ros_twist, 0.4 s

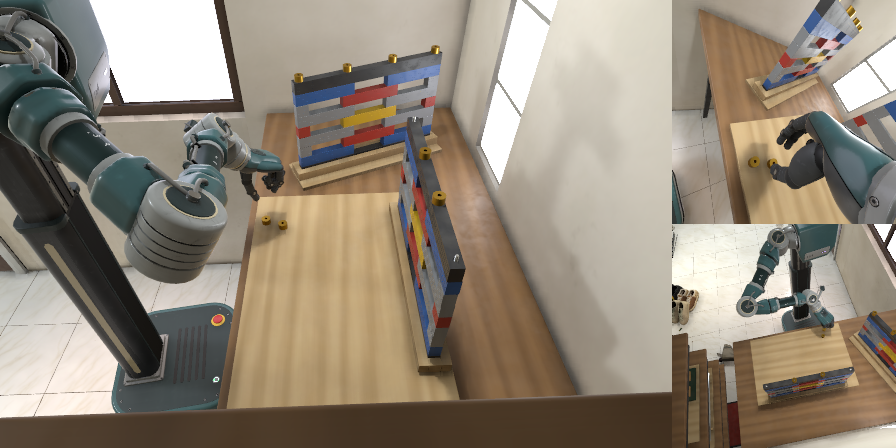R 369 -20 118, 0 0 -100, 80 60 0, 30, tips 15 24 125, 24 69 125, 7 69 126, -10 40 66, -22 39 60. Base. Camera 417 -797 743, 11 71 -70, 99 -17 -2

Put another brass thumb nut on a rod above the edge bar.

twist: {linear: {x: -0.012, y: 0.013, z: -0.103}, angular: {x: 0.00, y: 0.00, z: 0.00}}
gripper: {position: 0.030}
thumb: {thumb_x: 0.000, thumb_y: 0.000, thumb_z: 0.000}
index: {index_x: 0.000, index_y: 0.000, index_z: 0.000}
middle: {middle_x: 0.000, middle_y: 0.000, middle_z: 0.000}
ring: {ring_x: 0.000, ring_y: 0.000, ring_z: 0.000}
little: {little_x: 0.000, little_y: 0.000, little_z: 0.000}
cmd_vel: {linear: {x: 0.000, y: 0.000}, angular: {z: 0.000}}
